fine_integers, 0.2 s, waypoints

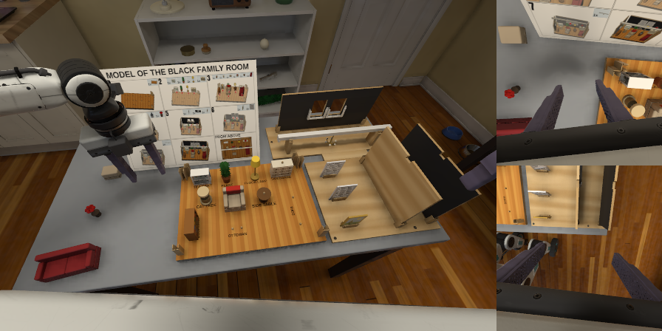R 330 -410 288, 0 0 -100, 5 -100 0, 128. L 442 278 109, 0 -1 -100, 37 -93 1, 62. Base. Head 2 54. Camera 143 3 565, 59 2 -81, 3 -100 0
32987,-40963,28807,-31386,-813,50,12800,44178,27782,10853,30778,5971,-30,6177,0,0,0,332,9437

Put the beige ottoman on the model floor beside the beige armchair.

32969,-40951,28746,-31393,-811,61,12800,46116,33472,10027,31016,5105,23,6177,19,1,1,340,9435
